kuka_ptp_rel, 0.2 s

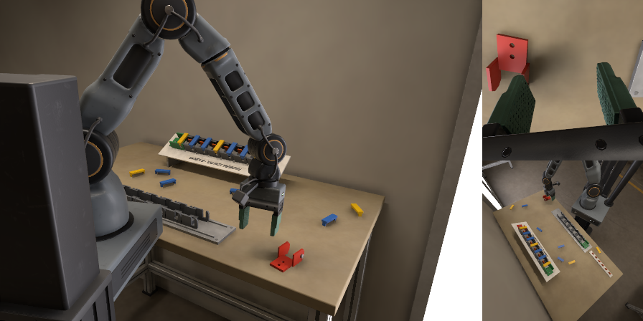R joints 70 26 123 -9 35 -49, 169 -346 79, -11 3 -99, 22 97 0, 65. Torso joints 566. Base. Camera -558 -397 489, 94 13 -33, 15 -99 3

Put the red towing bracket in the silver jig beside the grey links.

PTP_REL {A1 3.54, A2 5.42, A3 -8.77, A4 -0.78, A5 6.49, A6 9.80}
